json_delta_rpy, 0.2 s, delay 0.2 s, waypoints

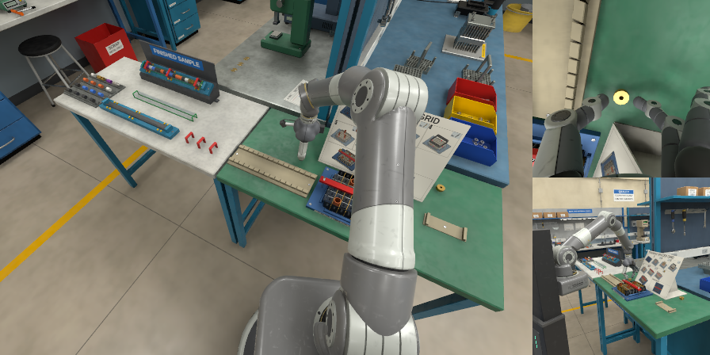R 723 74 38, 3 -1 -100, 99 -14 3, 41, tips 0 -34 176, 30 122 159, 0 31 178, -30 124 157. Base. Camera 13 164 815, 58 5 -81, 9 -100 0

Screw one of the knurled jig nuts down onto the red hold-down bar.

{"arm": {"position": {"x": -0.3, "y": 1.0, "z": -11.2}, "rotation": {"roll": -0.1, "pitch": 0.0, "yaw": -0.8}, "thumb": {"thumb_x": 0.0, "thumb_y": -0.2, "thumb_z": -0.1}, "index": {"index_x": 0.0, "index_y": 4.0, "index_z": -3.9}, "middle": {"middle_x": 0.0, "middle_y": 0.1, "middle_z": -0.1}, "ring": {"ring_x": 0.0, "ring_y": -0.5, "ring_z": 0.1}}, "base": {"forward": 0.2, "left": 0.0, "turn_left": 0.0}}
